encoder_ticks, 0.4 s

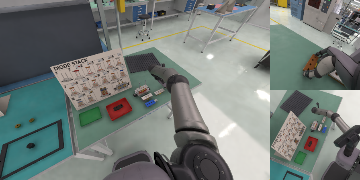R joints 90 30 40 40 100 94 1, 517 -424 11, 12 -45 -88, -97 -25 0, 40, tips 15 5 105, 13 78 107, 6 37 56, -9 34 50. Torso joints 735. Base. Head -18 52. Camera 122 -24 601, 58 -19 -79, -31 -95 0
3074,2384,2506,2500,3191,3121,2057,40,15,5,105,13,78,107,6,37,56,-9,34,50,735,0,0,2048,1843,2640

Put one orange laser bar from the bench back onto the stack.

3085,2389,2504,2511,3190,3126,2058,25,13,23,104,14,64,108,6,38,53,-9,35,48,735,0,0,2048,1843,2638
